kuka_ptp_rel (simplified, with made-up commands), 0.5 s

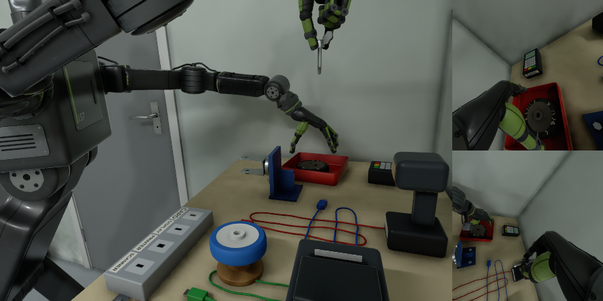R joints 107 26 -75 70 -99 83 -156, 608 -116 384, 0 -1 -100, 94 34 0, 5, tips 15 32 124, 16 59 126, 7 45 62, -10 43 56, -22 42 51. L joints 84 23 -94 57 72 -48 29, 692 140 86, 0 -1 -100, -98 22 0, 96, tips 15 17 121, 21 -107 124, 4 -110 123, -13 -111 120, -28 -106 101. Torso joints 447. Base. Camera 375 -684 351, 6 96 -28, 99 -8 -8

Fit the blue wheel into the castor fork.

R: PTP_REL {A1 0.11, A2 -0.12, A3 0.03, A4 -0.27, A5 0.05, A6 0.08, A7 -0.14}
R: GRIP(0.0)
L: PTP_REL {A1 7.53, A2 1.61, A3 0.43, A4 9.47, A5 2.74, A6 -6.74, A7 1.92}
L: SET_thumb({thumb_x 0.0, thumb_y 3.0, thumb_z -2.0})
L: SET_index({index_x 0.2, index_y -2.9, index_z -2.1})
L: SET_middle({middle_x 0.0, middle_y -3.3, middle_z -1.6})
L: SET_ring({ring_x -0.1, ring_y -4.0, ring_z -2.9})
L: SET_little({little_x 0.5, little_y -3.0, little_z -2.0})
SET_torso({t1 -1.2})
